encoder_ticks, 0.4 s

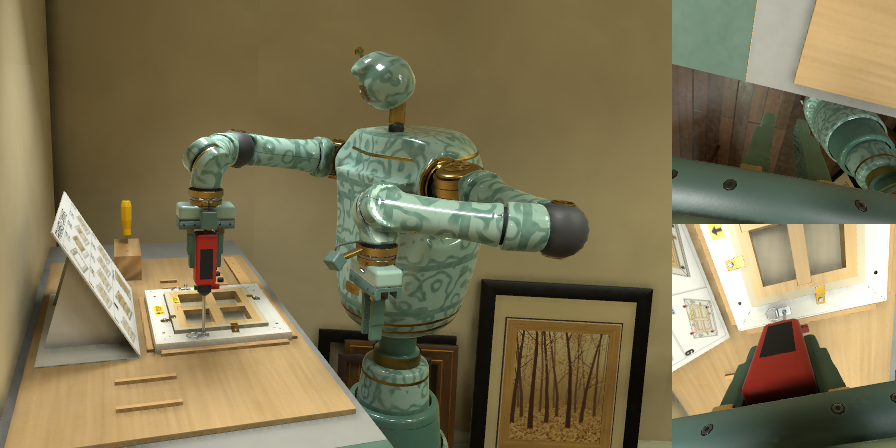R joints 102 3 -93 66 -120 110 127, 523 14 1078, 1 -1 -100, -99 16 -1, 42. L joints 81 84 -73 123 -127 113 -8, 357 391 1045, 0 0 -100, -16 -99 0, 21. Torso joints 367. Base. Camera 925 1208 1450, -50 -84 -22, -86 50 5
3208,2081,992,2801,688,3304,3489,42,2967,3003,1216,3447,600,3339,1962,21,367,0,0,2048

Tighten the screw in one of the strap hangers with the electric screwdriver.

3198,2079,989,2797,686,3297,3491,32,2968,3001,1216,3445,599,3341,1960,21,367,0,0,2048
